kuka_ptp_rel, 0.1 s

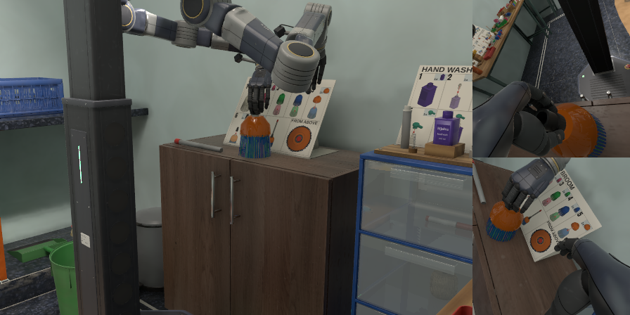R joints 81 62 -73 111 79 -79 -17, 430 -276 246, 0 0 -100, 77 63 0, 96, tips 15 -22 118, 21 115 118, 4 116 120, -12 116 116, -28 110 98. L joints -1 81 -94 42 120 -94 -109, 475 -30 169, 1 3 -100, 88 48 3, 26, tips 17 -27 124, 22 -68 125, 4 -68 125, -13 -62 122, -28 -64 109. Torso joints 649. Base. Camera -757 -1115 344, 71 68 -21, 69 -72 0

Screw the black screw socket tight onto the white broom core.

R: PTP_REL {A1 -0.09, A2 0.16, A3 0.16, A4 0.03, A5 0.13, A6 -0.10, A7 0.14}
L: PTP_REL {A1 -4.72, A2 0.42, A3 -1.89, A4 -5.84, A5 -1.28, A6 -4.69, A7 -10.01}
L: GRIP(12.0)
SET_torso({t1 -1.1})
